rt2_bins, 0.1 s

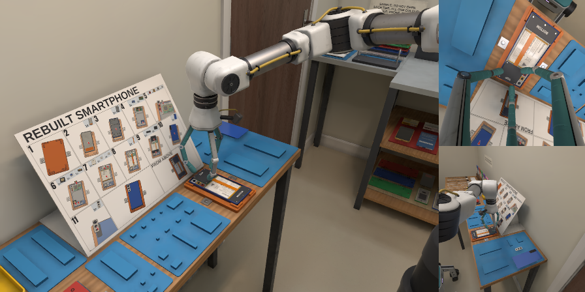R 582 -106 39, 1 2 -100, 6 100 3, 47, tips 0 -29 199, 26 15 200, -26 15 200. Base. Camera 149 524 612, 44 -72 -54, -85 -53 1

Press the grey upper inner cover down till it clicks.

0 128 129 127 127 128 128 204 128 131 128 125 127 128 131 127 128 128 128 128
